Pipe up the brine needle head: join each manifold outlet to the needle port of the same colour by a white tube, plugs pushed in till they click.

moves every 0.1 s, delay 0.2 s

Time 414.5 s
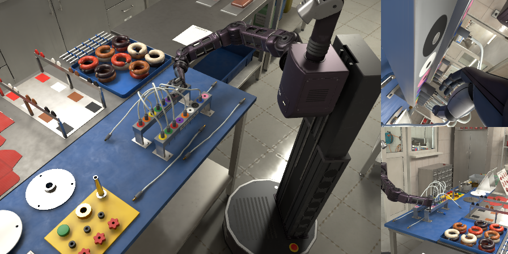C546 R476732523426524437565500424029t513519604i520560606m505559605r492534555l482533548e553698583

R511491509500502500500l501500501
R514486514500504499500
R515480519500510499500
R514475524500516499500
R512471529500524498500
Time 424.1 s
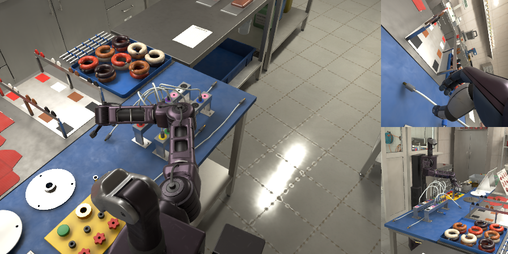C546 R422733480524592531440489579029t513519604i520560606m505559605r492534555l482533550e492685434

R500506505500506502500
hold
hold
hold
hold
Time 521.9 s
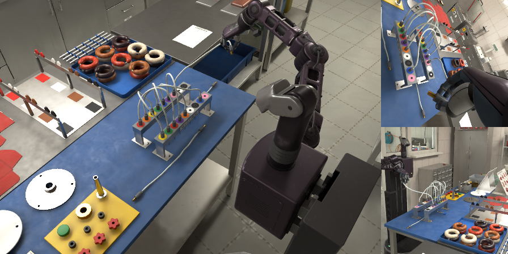C546 R540687538509598519400508505010t511527604i520549606m504551605r491536547l482535543e599661481

hold
hold
R499500497503499500500
R497502494506497500500
R495504491511493500500
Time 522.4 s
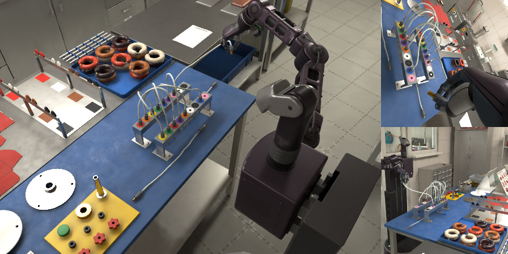C546 R540687538509598519400508505010t511527604i520549606m504550605r491536547l482535543e599661481

R493507488516490501500
R490511484522487502500
R488514481527484503500
R487515480530482505500
R487515480530482507500
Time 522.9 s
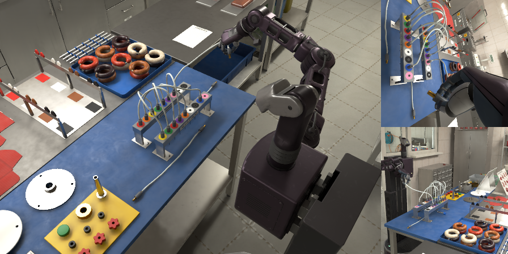C546 R537690535504592539400507495010t512527605i520549606m504549605r491536547l482535543e607665479

R487517480530482509500
R487518479530481510500
R487518480529481512500
R487517481528482513500
R486517482527482515500
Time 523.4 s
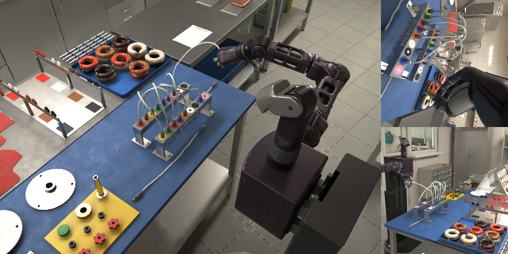C546 R531697527477561576405504468010t513526605i520549606m504549605r491536547l482535543e620675473

R486517483526482516500t503527488m501490494
R488513486521485515500
R489510488516487512500
R490505490510487509500
R491500492503487504500
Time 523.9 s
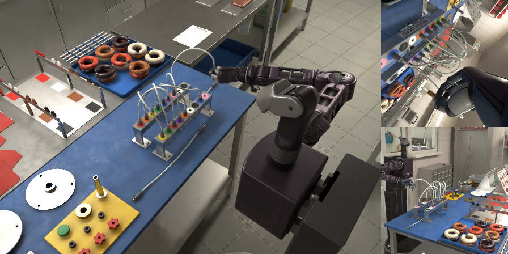C546 R524703519445516582417503444010t512527604i520549606m505549605r491536547l482535543e625679469

R494494496496487499500
R497489499492490494500
R499488501490493490500
R500486503489495488500
R500485505486493486500
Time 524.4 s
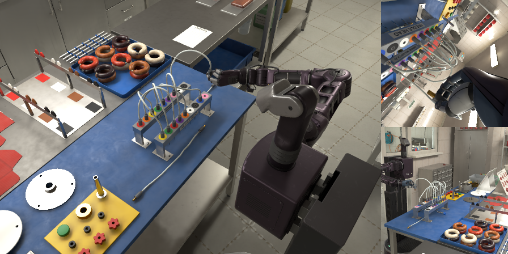C546 R521702516429510569430500428010t512527604i520549606m505550605r491536547l482535543e623678471

R501484507483492482500
R503491509485492483500
R504501509490492487500
R505517508497492497500
R505530507503492505500
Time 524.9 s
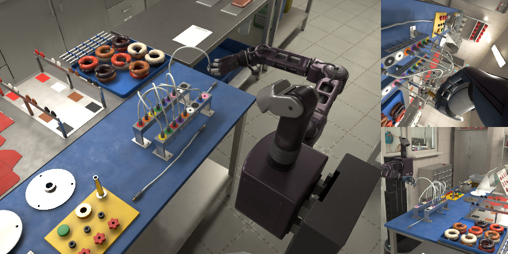C546 R521697519428542555439499421010t512527604i520549606m505550605r491536547l482535543e618676474

R506540507507493511500
R505544506509493513500
R504543506508495512500
R501540505506496510500
R499532504504498507500t504526489i497486494m499489495
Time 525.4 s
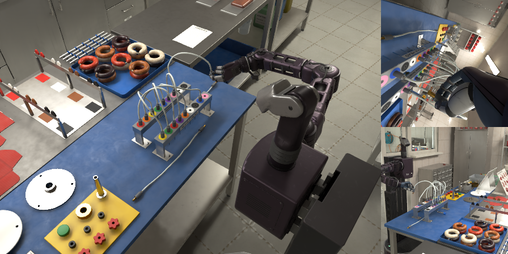C546 R524711522419535546450499413010t512527604i520549606m505550605r491536547l482535543e614679477

R497525502
R497517501
R497510500
hold
R499501499
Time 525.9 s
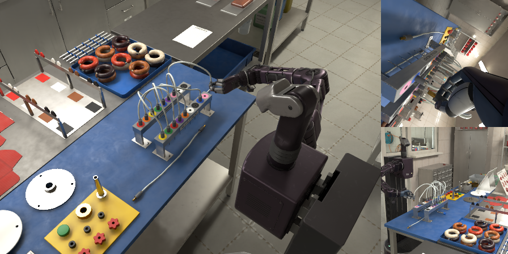C546 R523725525414524545454499411010t512527604i518549606m504550605r491536547l482535543e608684479

hold
hold
R496503501501500500500
R492506503
R487512506501500499500
R485514507501500499500
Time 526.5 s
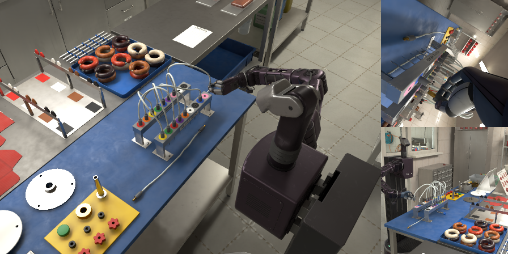C546 R522727525414524545454499411010t512527604i518549606m504550605r491536547l482535543e607685479

R488516505
R493515502
R498512500
R499509499
R500506499
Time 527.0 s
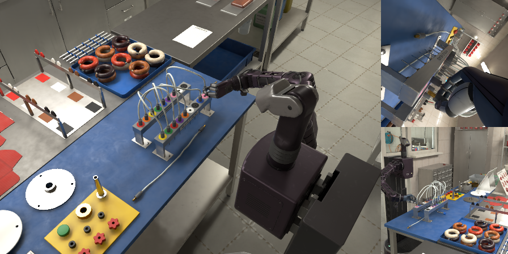C546 R517734528414524545454501411010t512527604i518549606m504550605r491536547l482535543e600690482

R500504499
hold
R500502499
hold
hold
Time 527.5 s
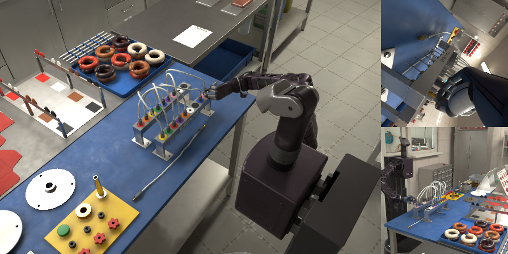C546 R517736528414523545454501411010t511527604i518549606m504550605r491536547l482535543e598691482

R500499499
R500496499
R500494500
R499493499
R499494499
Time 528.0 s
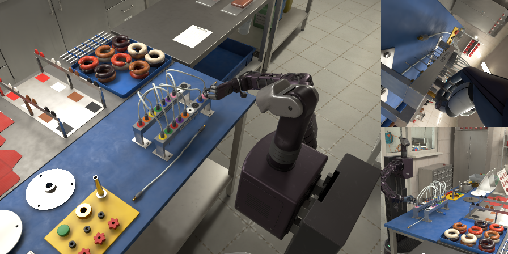C546 R517736528414524545454501411010t512527604i518549606m504550605r491536547l482535543e598691482

hold
hold
hold
R500501498501500497500
R501502498501500495500
R501503498501500495500
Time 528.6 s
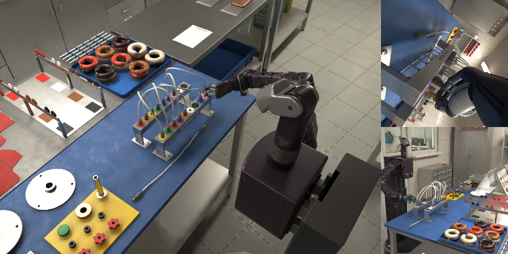C546 R517734528414524545454501411010t512527604i518549606m504550605r491536547l482535543e599690482

R500505499501500497500
R499505499501500498500
R499504499
hold
hold
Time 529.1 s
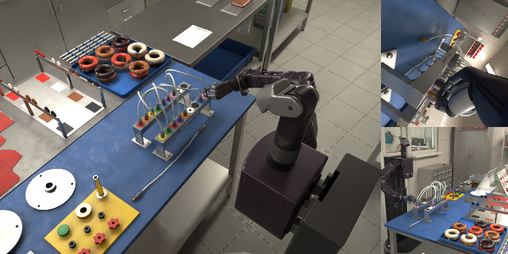C546 R517736528415528545454505411010t511527604i518549606m504550605r491536547l482535543e599690482

hold
hold
R500499499
R500496499
R500494499
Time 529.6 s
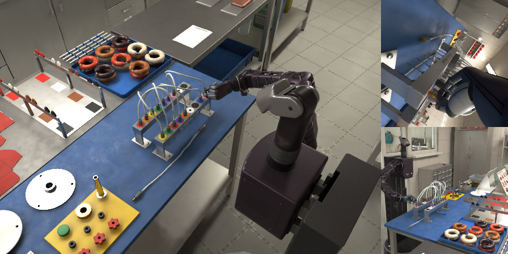C546 R517736528415528545454505411010t511527604i518549606m504550605r491536547l482535543e599690482

R500493499
hold
R500497499
hold
hold
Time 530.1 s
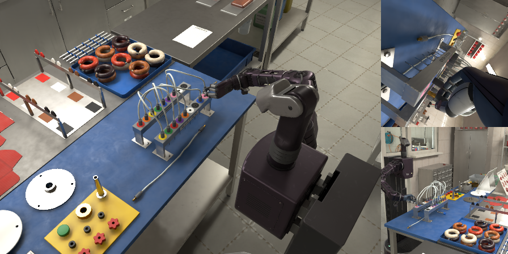C546 R518734528416528545454505411010t512527604i518549606m504550605r491536547l482535543e600689482

hold
R498501498499500504500
R498503498498500507500
R498506498497500508500
R499506499498501507500
R499505499
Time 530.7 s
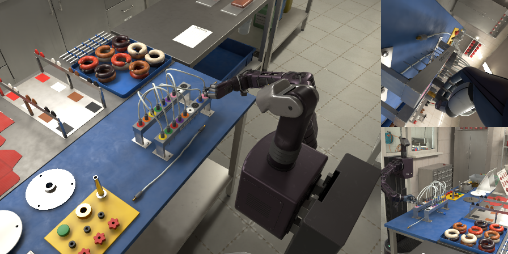C546 R517735528414524545454501411010t512527604i518549606m504550605r491536547l482535543e599690482

R499503499t503526489m500490496
hold
hold
R500500499
hold
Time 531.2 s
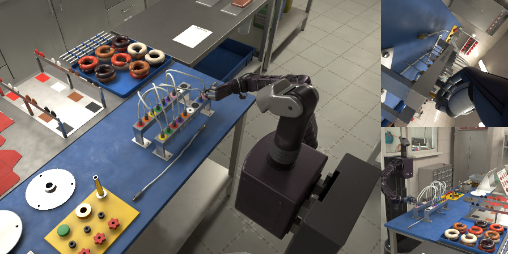C546 R517737528413521545453498412010t511527604i518549606m504550605r491536547l482535543e598693481

hold
hold
R500502499t507534483i498482492m500484492
R500504499t507535481i498481491m500483491
R500507500t507535480m500482490
R500509501
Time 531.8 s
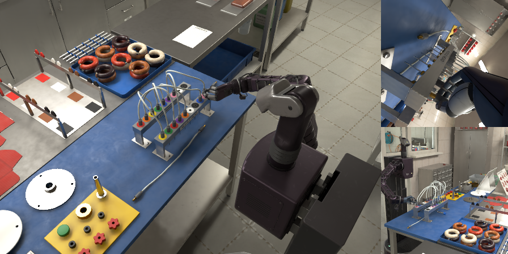C546 R517737528413521545453498412009t510528604i519549606m505550606r491536547l482535543e597693481

R500510501
R500510501
R500509501
Rt510535481i497480491m503482490
hold
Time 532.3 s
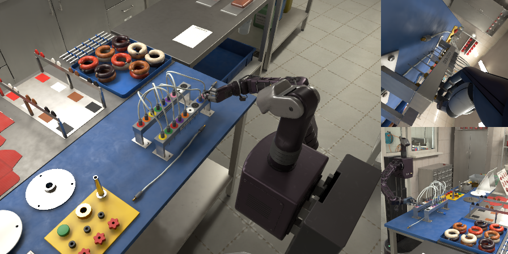C546 R517739528413520545453497412009t508529604i519549605m501551606r491536547l482535543e596695481

hold
hold
R499504501t505519493i497490496m501490496
R499502500t499500500i499500500m499500500
R498501500t500498500i500502500m499502500
R498499500t500496500i500504500m499504500
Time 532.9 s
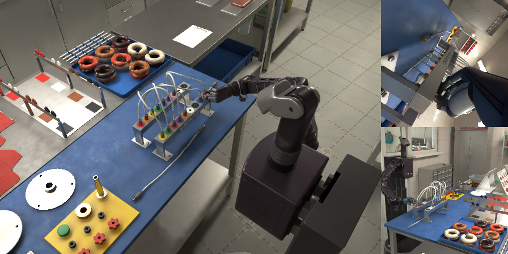C546 R517739528413520545453497412009t509528604i521548606m504551606r491536547l482535543e596695481

Rt502495499i500507499m500506499r500500501l500500501
Rt503496500i499507499m502505499r500500503l501497503
R499499498500499500500t503498501i499504500m501502500r500499504l500499503
R499499498t502500501i499500500m501501500r500498506l500499505
R499497499500500499500m502501500l500499504
